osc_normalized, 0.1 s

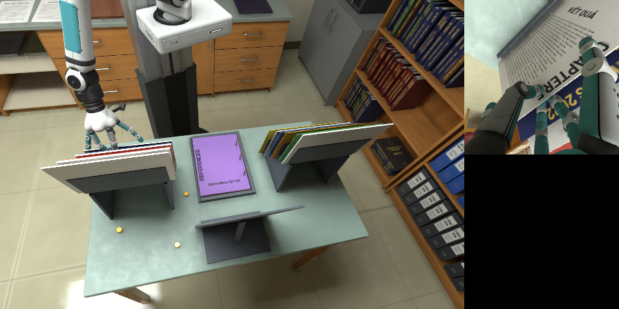R 347 -406 216, 41 -6 -91, 83 -40 40, 1, tips 0 -8 145, 92 -30 144, 6 7 147, -6 7 146, -94 -30 143. Base. Camera 990 -401 978, -43 37 -82, 56 83 8

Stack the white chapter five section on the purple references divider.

[0.000, 0.000, 0.000, 0.000, 0.000, 0.000, 0.91, 0.000, 0.000, 0.000, 0.000, 0.000, 0.000, 0.000, 0.000, 0.000, 0.000, 0.000, 0.000, 0.000, 0.000, 0.000, 0.000, 0.000, 0.000]
